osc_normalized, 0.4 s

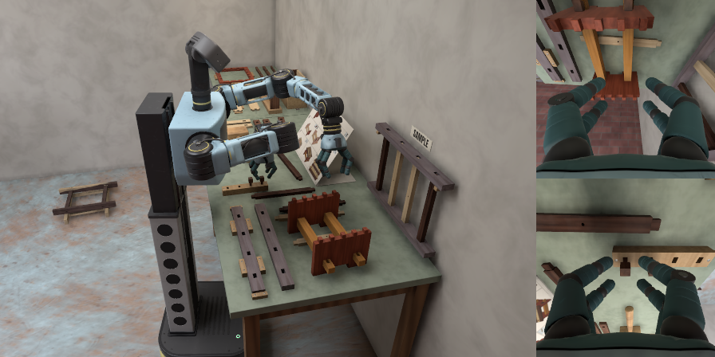R 253 204 90, -4 19 -98, -98 -22 0, 32, tips 18 -24 131, 19 24 131, -19 24 131, -19 -24 131. L 504 -89 273, 10 -33 -94, 96 28 0, 52, tips 19 34 131, 19 -34 131, -19 -35 131, -19 34 131. Base. Camera 253 -1308 1010, 1 85 -53, 100 -2 0

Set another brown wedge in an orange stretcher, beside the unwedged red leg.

[0.001, -0.004, -0.004, 0.001, 0.003, -0.005, 0.42, 0.000, 0.000, 0.000, 0.000, 0.000, 0.000, 0.000, 0.000, 0.000, 0.000, 0.000, 0.000, 0.001, -0.011, -0.003, 0.000, 0.000, 0.000, 0.07, 0.000, 0.000, 0.000, 0.000, 0.000, 0.000, 0.000, 0.000, 0.000, 0.000, 0.000, 0.000, 0.000, 0.000, 0.000]
